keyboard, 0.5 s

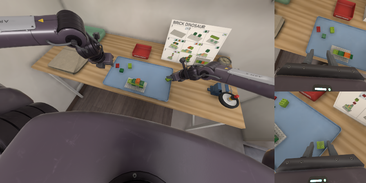R 257 566 432, -29 80 52, 88 0 48, 44. L -175 414 400, 4 89 45, 100 0 -9, 44. Camera 633, 0 89 46, 100 0 0

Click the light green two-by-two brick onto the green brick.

R> a4 f3 w5 L> a59 f1 w3 i5 e30 l2
